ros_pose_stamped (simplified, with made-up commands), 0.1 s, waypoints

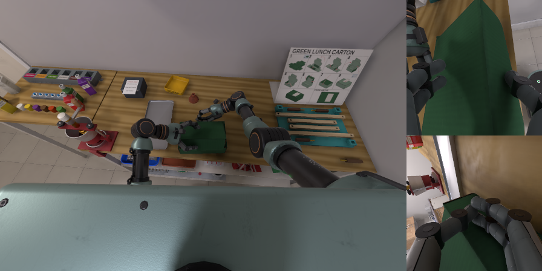R 554 34 57, -14 85 -50, -4 -51 -86, 0, tips 0 -4 145, 12 4 146, -12 4 146. L 411 42 129, 20 -76 -62, -94 4 -35, 75, tips 0 48 146, 12 -44 146, -12 -44 146. Base. Head 1 63. Camera 115 1 724, 45 1 -89, 2 -100 0
right_pose: {position: {x: 0.5543, y: 0.0335, z: 0.0566}, orientation: {x: -0.866, y: -0.018, z: 0.071, w: 0.495}}
right_gripper: {position: 0.0000}
right_thumb: {thumb_x: 0.0000, thumb_y: -0.0043, thumb_z: 0.1446}
right_index: {index_x: 0.0115, index_y: 0.0042, index_z: 0.1463}
right_middle: {middle_x: -0.0115, middle_y: 0.0037, middle_z: 0.1461}
left_pose: {position: {x: 0.4107, y: 0.0420, z: 0.1291}, orientation: {x: 0.568, y: -0.698, z: 0.396, w: 0.181}}
left_gripper: {position: 0.0751}
left_thumb: {thumb_x: 0.0000, thumb_y: 0.0483, thumb_z: 0.1457}
left_index: {index_x: 0.0115, index_y: -0.0438, index_z: 0.1464}
left_middle: {middle_x: -0.0115, middle_y: -0.0439, middle_z: 0.1463}
base: {forward: 0.0000, left: 0.0000, turn_left: 0.000}
head: {pan: 0.016, tilt: 1.099}

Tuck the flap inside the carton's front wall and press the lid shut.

right_pose: {position: {x: 0.5550, y: 0.0336, z: 0.0561}, orientation: {x: -0.867, y: -0.015, z: 0.068, w: 0.494}}
right_thumb: {thumb_x: 0.0000, thumb_y: -0.0024, thumb_z: 0.1436}
right_index: {index_x: 0.0115, index_y: 0.0025, index_z: 0.1456}
right_middle: {middle_x: -0.0115, middle_y: 0.0017, middle_z: 0.1458}
left_pose: {position: {x: 0.4268, y: 0.0423, z: 0.1208}, orientation: {x: 0.578, y: -0.692, z: 0.387, w: 0.193}}
left_gripper: {position: 0.0722}
left_thumb: {thumb_x: 0.0000, thumb_y: 0.0448, thumb_z: 0.1456}
left_index: {index_x: 0.0115, index_y: -0.0441, index_z: 0.1464}
left_middle: {middle_x: -0.0115, middle_y: -0.0445, middle_z: 0.1463}
base: {forward: 0.0001, left: 0.0001, turn_left: 0.000}
head: {pan: 0.019, tilt: 1.099}
